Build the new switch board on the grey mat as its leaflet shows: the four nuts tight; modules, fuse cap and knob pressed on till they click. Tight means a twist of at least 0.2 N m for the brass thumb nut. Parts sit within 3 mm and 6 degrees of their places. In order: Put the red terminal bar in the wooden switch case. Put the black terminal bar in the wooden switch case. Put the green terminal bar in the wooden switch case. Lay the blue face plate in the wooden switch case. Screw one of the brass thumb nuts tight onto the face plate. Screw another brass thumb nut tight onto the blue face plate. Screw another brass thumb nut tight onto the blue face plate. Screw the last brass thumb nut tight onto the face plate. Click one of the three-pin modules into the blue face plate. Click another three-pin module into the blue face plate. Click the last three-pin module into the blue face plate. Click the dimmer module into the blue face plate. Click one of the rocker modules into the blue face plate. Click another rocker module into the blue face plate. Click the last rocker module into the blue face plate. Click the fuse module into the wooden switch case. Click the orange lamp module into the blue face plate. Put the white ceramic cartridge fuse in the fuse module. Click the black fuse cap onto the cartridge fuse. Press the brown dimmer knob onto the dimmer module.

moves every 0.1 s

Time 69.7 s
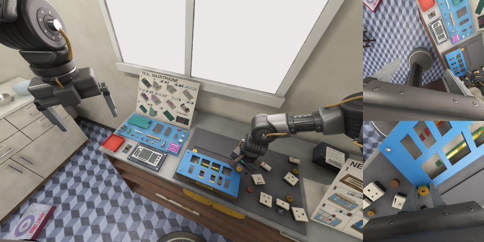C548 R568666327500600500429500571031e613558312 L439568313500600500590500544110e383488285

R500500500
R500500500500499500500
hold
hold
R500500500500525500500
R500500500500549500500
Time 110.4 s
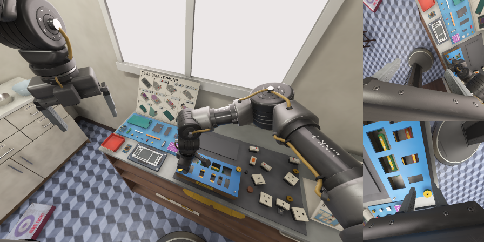C548 R508658324501600500468501405039e559561324 L439567313500600500590500544110e384488285

R566504484500467500500
R572505483499464500500e570500493
R574505483499463500500e570499488
R574506482499463500500e570497483
R572506482500463500500e567493479
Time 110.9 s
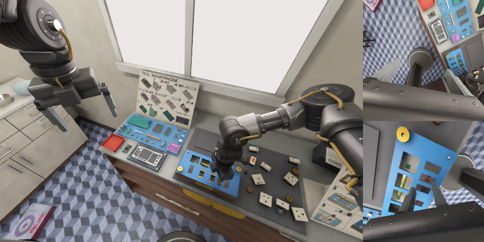C548 R543661316500600500529500404039e592560321 L439568313500600500590500544110e383488285

R572505482500463500500
R573505482500462499500
R573505483500462500500
R574505482500462500500e567501449
R574505483500463500500e566507439
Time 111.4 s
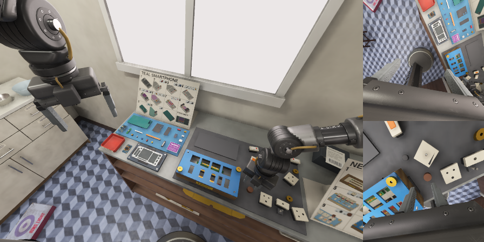C548 R579663308500600500580501440039e626558303 L439567313500600500590500544110e383488285

R573505482500462499500e559503437
R572505482500462499500e550500436
R569505483500464500500e541499437
R564505484500467500500e533499441
R553504488500473500500
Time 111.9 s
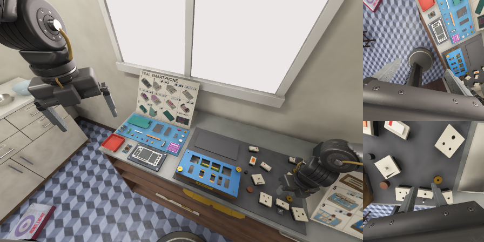C548 R613666300500600500600500495039e650559273 L439568313500600500590500544110e383488285

R538504491500480500500
R521507495500488499500
R509510498500494499500
R502508500
hold
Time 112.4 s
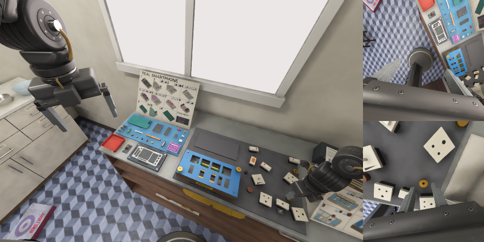C548 R621669299500600500599500510039e653559265 L439568313500600500590500544110e383488285

hold
R500500500
hold
R500503500
R500507500
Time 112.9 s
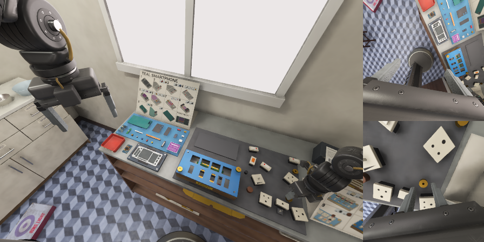C548 R621670299500600500599500510039e653560265 L439568313500600500590500544110e383488285

R500513500
R499518501
R499519500
R500516500
R500510500
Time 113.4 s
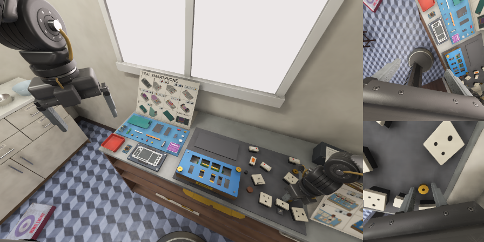C548 R621678299500600500599500510039e651564268 L439568313500600500590500544110e383488285

hold
hold
hold
R500500500500500500477
hold
hold
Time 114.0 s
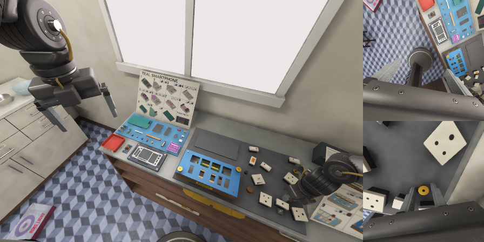C548 R621679299500600500599500510036e651565268 L439568313500600500590500544110e383488285

hold
hold
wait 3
R500492500
R499483500500499500500
R495469501500495500500
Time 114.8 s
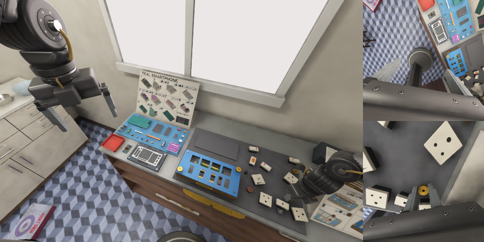C548 R621675299500600500599500511024e652563267 L439568313500600500590500544110e383488285

R489461501500489500500
R478465502500477500500
R467477502499465500500
R455489504499454500500
R449496505500447500500
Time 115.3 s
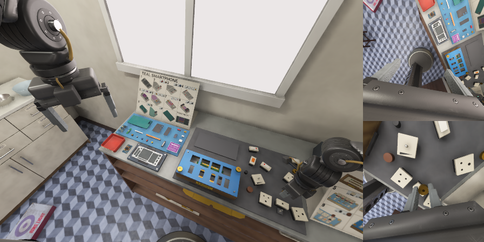C548 R606662300500600500580500560024e650558272 L439568313500600500590500544110e383488285

R444499505500443500500e472504549
R444500505500442500500e466503552
R444499505500442500500e461503552
R445499504499443500500e457505549
R446499504499444500500e455505546
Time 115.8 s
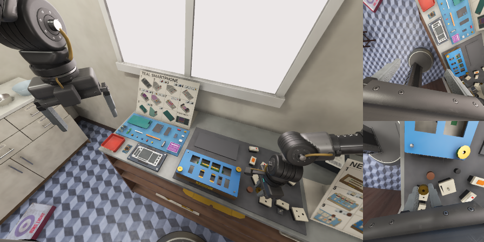C548 R579662302500600500494500600024e633560296 L439568313500600500590500544110e383488285

R448500505500446500500e452505542
R454500504500452501500
R462499503500461501500
R474499501500473500500
R484500501500483500500
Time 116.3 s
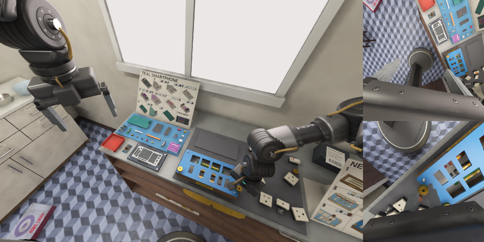C548 R560661303500600500433500574024e613562311 L439567313500600500590500544110e384488285

R493500501500492500500
hold
hold
R497501497
R495502494
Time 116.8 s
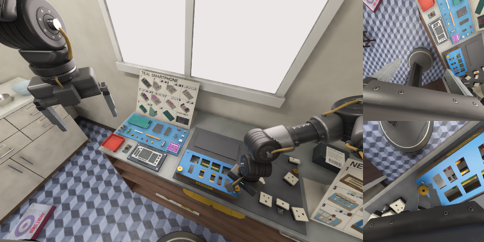C548 R558662303500600500430500571024e611562313 L439567313500600500590500544110e383488285

R495504494
R498504498
R500505500
R501505500
R501505499
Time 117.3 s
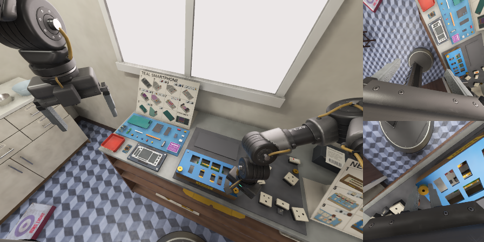C548 R557664302500600500430500571024e609565313 L439567313500600500590500544110e383488285

R500504500
hold
R500501500
hold
hold
R500501500500523500500
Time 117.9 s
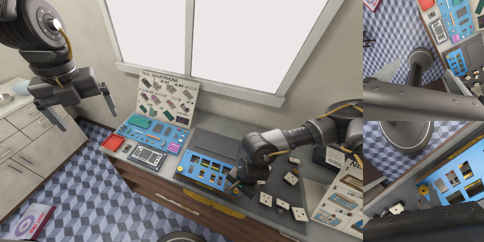C548 R558665302500600500431500572024e610566313 L439567313500600500590500544110e383488285

R500501500500547500500e500503499
R500501500500561500500
R500501500500562500500
R500501500500562500500e501502499
R500501500500563500500
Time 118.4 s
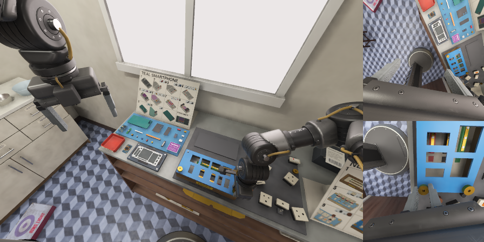C548 R558665302500600500524500597024e610567312 L439567313500600500590500544110e383488285

R500501500500563500500
R500501500500563500500
R500501500500563500500
R500501500500563500500e500503499
R500501500500563500500
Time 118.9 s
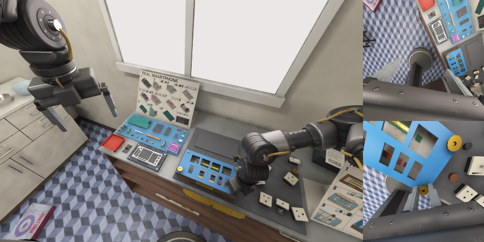C548 R558665302500600500593500536024e611569311 L439568313500600500590500544110e383488285

R500501500500562500500
R500501500500562500500
R500501500500562500500e500505498
R500501500500562500500
R500501500500562500500
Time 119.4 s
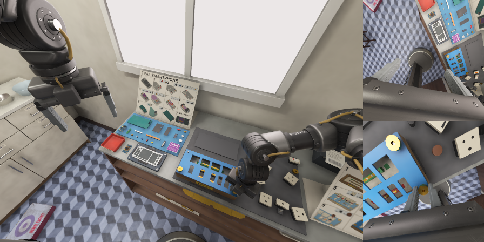C548 R557665302500600500571500430024e612571310 L439568313500600500590500544110e383488285

R500501500500563500500e500503499
R500501500500563500500
R500501500500563500500
R500501500500563500500
R500501500500563500500e500502499
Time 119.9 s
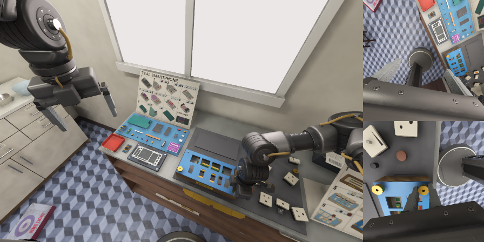C548 R557665302500600500473500404024e613573309 L439567313500600500590500544110e383488285

R500501500500563500500e497494503
R500501500500563500500e496492504
R500501500500559500500
R500501500500543500500
R500501500500525500515
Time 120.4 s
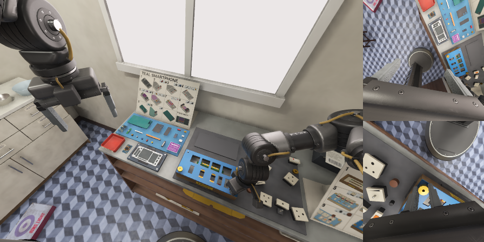C548 R558665302500600500408500462024e612571310 L439568313500600500590500544110e383488285

R500501500500510500507
hold
hold
R500500500500495500500
R500500500500475500500
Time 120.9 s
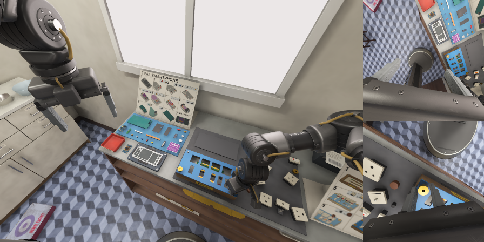C548 R557666302500600500407500462031e612572310 L439568313500600500590500544110e383488285

R500500499500452500500e497495503
R500500500500438500500
R500499500500434500500
R500499500500433500500
R500500500500434500500e497495503
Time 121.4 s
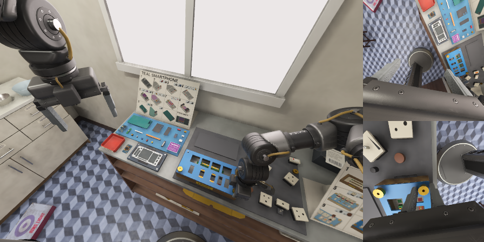C548 R558665302500600500475500403031e612570311 L439567313500600500590500544110e383488285

R500500500500434500500
R500500500500434500500
R500500500500434500500
R500500500500434500500e497494503
R500500500500434500500
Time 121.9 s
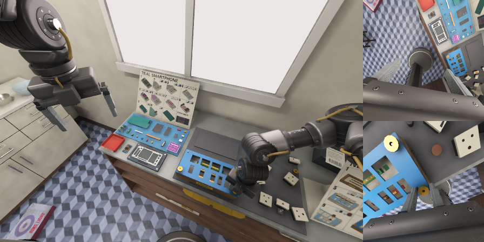C548 R557665302500600500583500445031e610568312 L439567313500600500590500544110e383488285

R500500500500434500500
R500500500500434500500
R500500500500434501500e499496501
R500500500500433501500
R500500500500434500500
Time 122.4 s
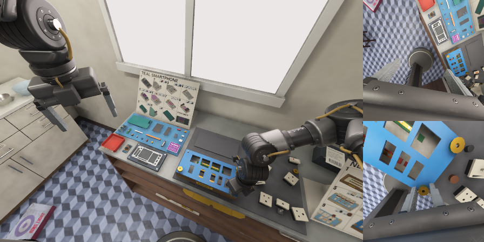C548 R558665302500600500586500551031e609566313 L439567313500600500590500544110e383488285

R500499500500434500500e497496502
R500499500500434500500
R500500500500434500500e497493503
R500500499500434500500
R500500500500434500500
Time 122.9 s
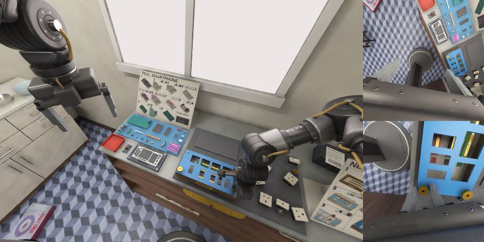C548 R557666302500600500491500600031e608564314 L439568313500600500590500544110e383488285

R500500500500434500500
R500500500500434500500e498496502
R500500500500436500500
R500500500499448500500
R500500499499464500484
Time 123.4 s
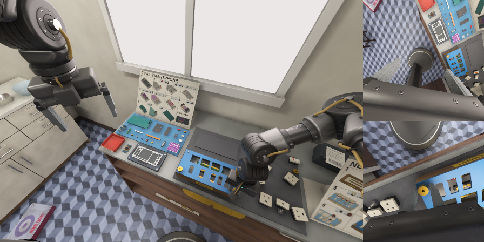C548 R557665302500600500411500546031e607562315 L439567313500600500590500544110e383488285

R500500500500481500500
hold
hold
hold
hold
R500500500500525500500e500500500
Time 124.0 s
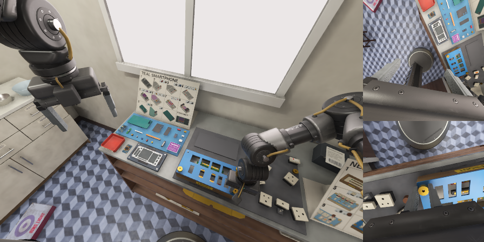C548 R557665302500600500407500538024e607562315 L439567313500600500590500544110e383488285

R500500500500550500500
R500500500500565500500
R500500500500566500500e503503498
R500500500500566500500
R500500500500566500500
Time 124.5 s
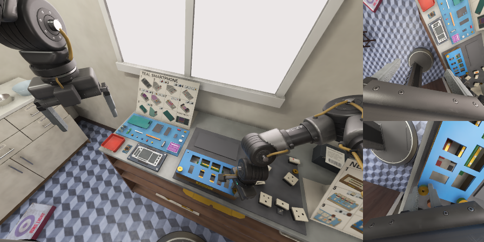C548 R557666302500600500490500599024e608564314 L439568313500600500590500544110e383488285

R500500500500566500500e502504498
R500500500500566500500
R500500500500566500500
R500500500500566500500
R500500500500566500500e501504498
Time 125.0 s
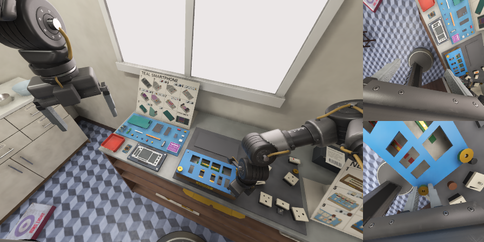C548 R557665302500600500585500552024e610566313 L439567313500600500590500544110e383488285

R500500500500566500500
R500500500500566500500
R500500500500566500500e500504498
R500500500500566500500
R500500500500567500500
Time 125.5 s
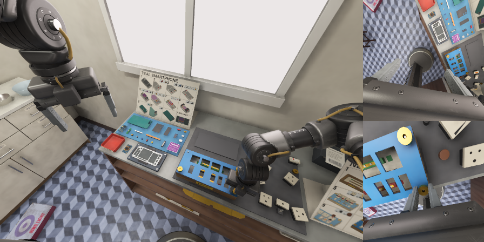C548 R557666302500600500590500456024e611568312 L439567313500600500590500544110e383488285

R500500500500567500500e500503499
R500500500500566500500
R500500500500566500500
R500500500500566500500
R500500500500566500500e501502499
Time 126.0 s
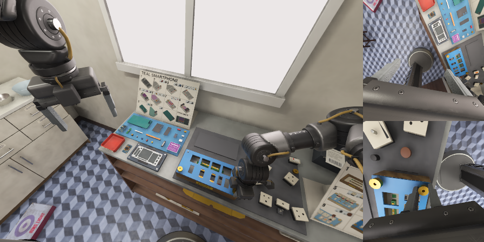C548 R557666302500600500488500401024e611570311 L439567313500600500590500544110e383488285

R500500500500566500500
R500500500500566500500
R500500500500564500500
R500500500500551500500e501502499
R500500500500536500514
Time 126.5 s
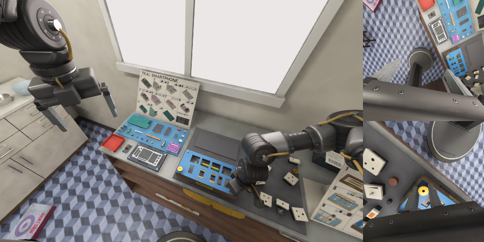C548 R557666302500600500410500457024e612572310 L439568313500600500590500544110e383488285

R500500500500518500508
R500500500500507500500
hold
R500500500500496500500
R500500500500476500500
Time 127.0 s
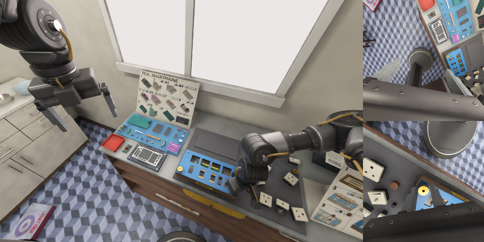C548 R557666302500600500407500463032e612572310 L439568313500600500590500544110e383488285

R500500500500453500500
R500500500500440500500e498494503
R500500500500437500500
R500499500500436500500
R500499499500436500500
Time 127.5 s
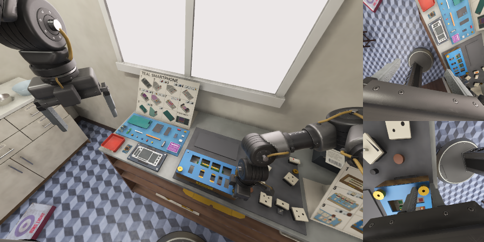C548 R558666302500600500482500402032e611570311 L439568313500600500590500544110e383488285

R500500500500436500500e498496502
R500500500500436500500
R500500500500436500500
R500500499500436500500e498496502
R500500500500437500500
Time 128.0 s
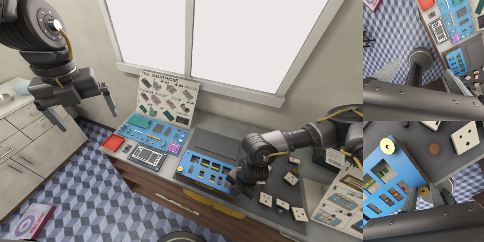C548 R557666302500600500579500439032e611569311 L439568313500600500590500544110e383488285

R500500500500436500500
R500500500500437500500e497496502
R500500500500436500500
R500499500500436500500
R500500500500436500500e498496502
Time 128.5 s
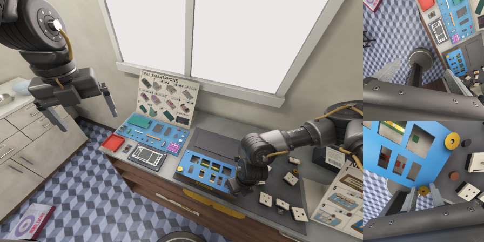C548 R557666302500600500591500541032e609567313 L439568313500600500590500544110e383488285

R500500500500436500500
R500500500500436500500
R500500500500437500500e498494503
R500500500500436500500
R500500500500436500500
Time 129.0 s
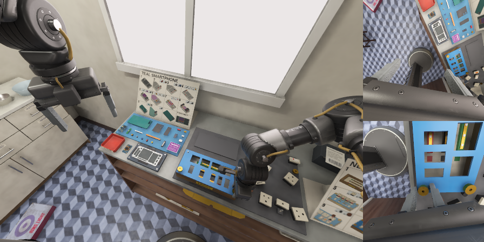C548 R557666302500600500506500600032e608564314 L439568313500600500590500544110e383488285

R500499499500436500500
R500499500500437500500e498495502
R500500500499440500500
R500500500499456500500
R500500499500475500483
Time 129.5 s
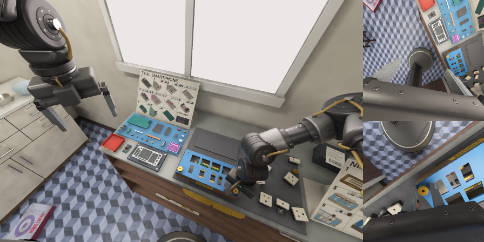C548 R557666302500600500425500566032e607562315 L439567313500600500590500544110e383488285

R500500500500490500500
hold
R500500500
hold
hold
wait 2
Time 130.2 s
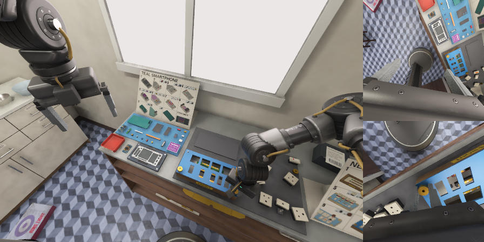C548 R557666302500600500421500562024e607562315 L439567313500600500590500544110e383488285

R500500500500524500500
R500500500500548500500e503501499
R500500500500562500500
R500500500500563500500
R500500500500563500500
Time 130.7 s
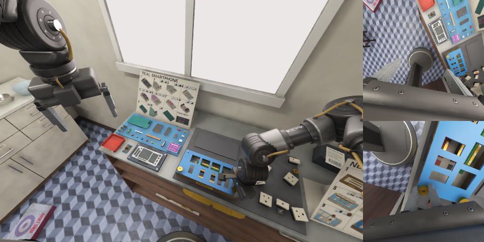C548 R557666302500600500493500600024e608564314 L439568313500600500590500544110e383488285

R500500500500564500500e502504498
R500500500500564500500
R500500500500564500500
R500500500500563500500e501504498
R500500500500564500500
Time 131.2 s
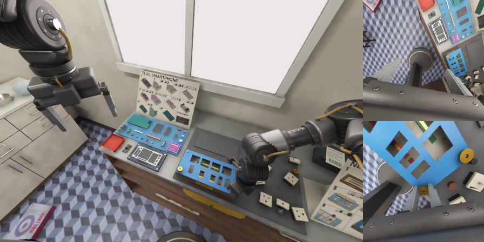C548 R557666302500600500585500553024e610566313 L439567313500600500590500544110e383488285

R500500500500564500500
R500500500500564500500e500504498
R500500500500563500500
R500500500500564500500
R500500500500564500500e501502499
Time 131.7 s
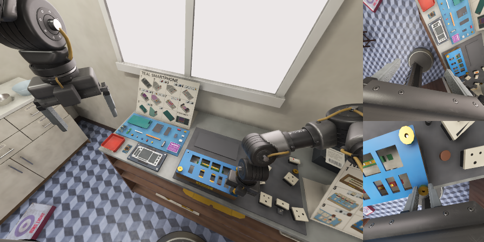C548 R558666302500600500586500450024e611568312 L439567313500600500590500544110e383488285

R500500500500564500500
R500500500500564500500
R500500500500564500500
R500500500500564500500
R500500500500564500500e499501500
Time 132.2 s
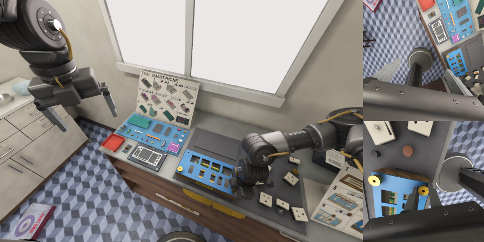C548 R558666302500600500507500400024e612570311 L439568313500600500590500544110e383488285

R500500500500563500500
R500500500500564500500
R500500500500564500500
R500500500500561500500
R500500500500545500500
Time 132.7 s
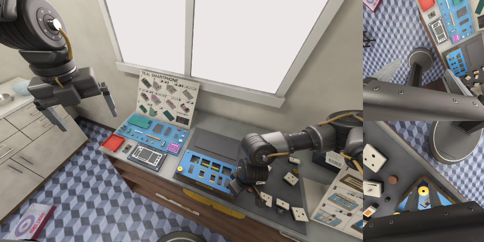C548 R557666302500600500412500453024e612572310 L439567313500600500590500544110e383488285

R500500500500526500514
R500500500500510500507
hold
hold
R500500500500496500500e499498501
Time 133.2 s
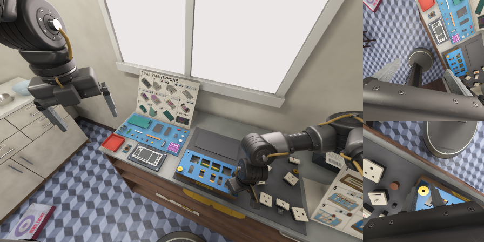C548 R558666302500600500406500466031e612573310 L439567313500600500590500544110e383488285

R500500500500476500500e498496502
R499500500500454500500
R500500500500440500500
R500500500500437500500e499495502
R500500500500436500500
